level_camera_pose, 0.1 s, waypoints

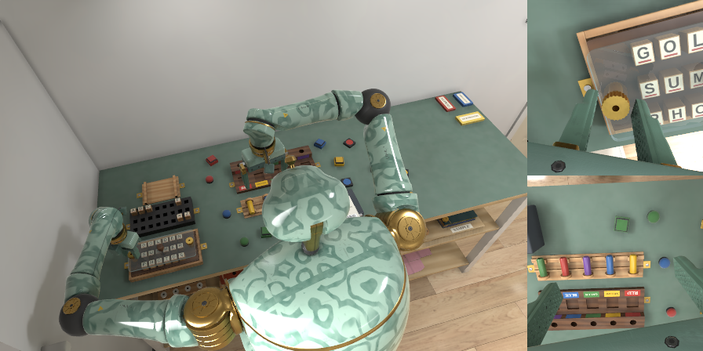R -47 820 666, 0 100 0, -91 0 -42, 110. L -514 1068 559, 0 100 0, 97 0 -23, 34. Base. Camera 1140, -5 77 63, 100 6 0
R488705417500600500409500458110 L371767390500600500597500477034 B500500500

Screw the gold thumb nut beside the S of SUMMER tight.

R488705416 L371767390500600500598500518034
